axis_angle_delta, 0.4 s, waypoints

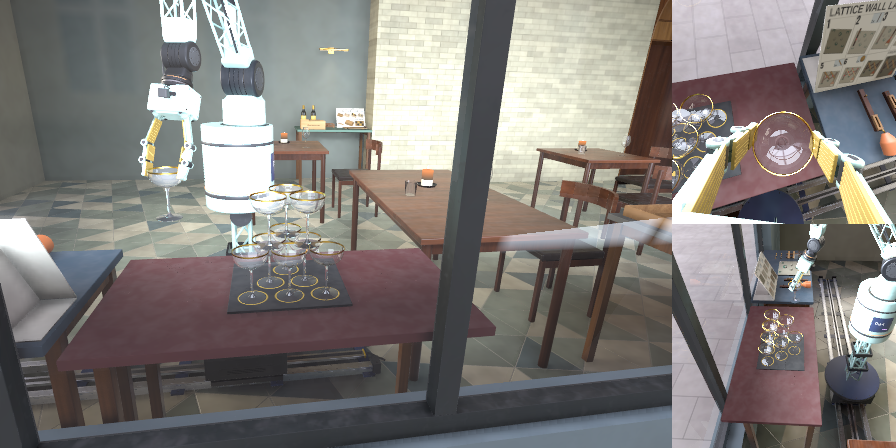R -181 -551 1099, -16 -35 -92, -93 37 2, 97. Base. Camera 90 -1791 1340, 17 93 -31, 98 -17 3

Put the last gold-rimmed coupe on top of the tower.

position: 12.9 -4.3 7.7; rotation: -0.03 -0.04 1.00 13.9; gripper: 8.7
base: 0.0 0.0 0.0
